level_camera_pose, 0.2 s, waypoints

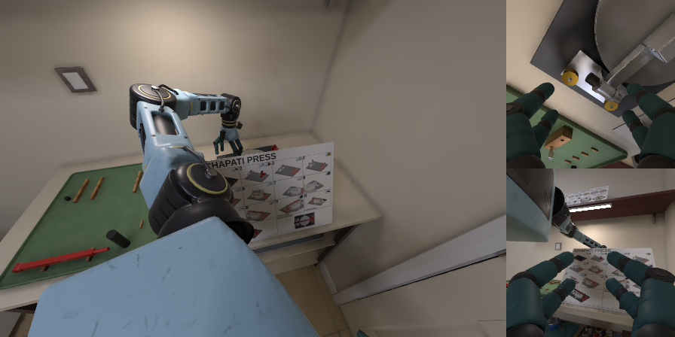R 190 442 -31, -45 -51 73, 87 -6 50, 36, tips 19 -26 131, 19 26 131, -19 26 131, -19 -27 131. L -114 503 581, -11 98 -19, 85 0 -53, 82, tips 19 49 132, 19 -49 131, -19 -48 131, -19 48 131. Base. Head 63 46. Camera 1412, 0 72 70, 100 0 0
R548611242455449573587494550036t500500500i500500500m500500500r500500500 L472626395489598481585500447082t500500500i500500500m500500500r500500500 B500500500 E500500

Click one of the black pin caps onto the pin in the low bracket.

R548611242455449573587494550037 L471625392483598487561500421081
